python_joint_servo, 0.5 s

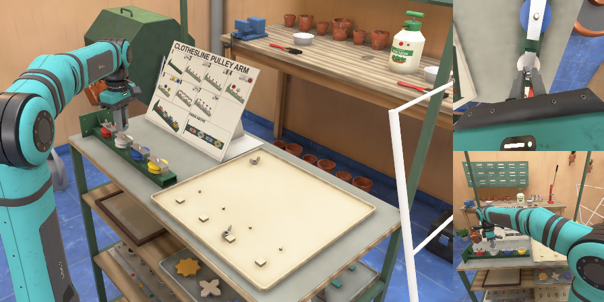R joints -49 -3 101 0 81 -67, 435 426 94, 0 0 -100, -90 -43 0, 16. Camera -21 -685 667, 53 69 -49, 80 -61 2
arm.servo_j([-0.849, -0.050, 1.770, -0.001, 1.419, -1.161])
arm.gripper.move(0.016)

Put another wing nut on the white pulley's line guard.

arm.servo_j([-0.851, -0.048, 1.789, 0.000, 1.398, -1.151])
arm.gripper.move(0.007)
